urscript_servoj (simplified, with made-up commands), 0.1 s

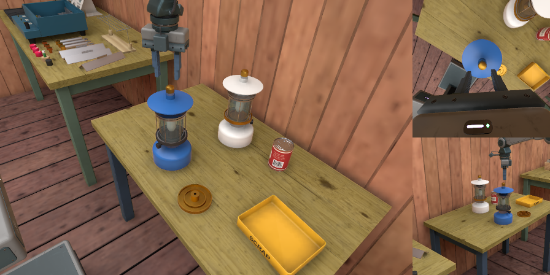R joints -10 31 -14 78 7 72 137, 627 0 322, 0 -1 -100, 62 -78 1, 45. Torso joints 404. Base. Camera 257 -586 661, 52 58 -63, 77 -64 5
servoj([-0.1685, 0.5335, -0.2516, 1.3582, 0.1198, 1.2649, 2.3831])
rq_move(151)
set_torso([0.404])
set_base([0.000, 0.000, 0.0000])

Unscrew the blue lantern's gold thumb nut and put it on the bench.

servoj([-0.1997, 0.5536, -0.3049, 1.3562, 0.1569, 1.2485, 2.7941])
